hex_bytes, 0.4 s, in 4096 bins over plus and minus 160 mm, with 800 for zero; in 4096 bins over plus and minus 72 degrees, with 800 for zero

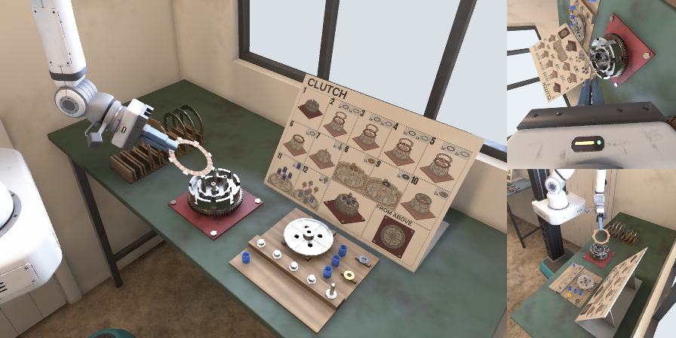R -185 512 727, 85 52 -8, -51 85 7, 2. Camera 672, 0 62 78, 100 -1 0

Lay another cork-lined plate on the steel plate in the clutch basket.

8E189CA899C97707B2FFB
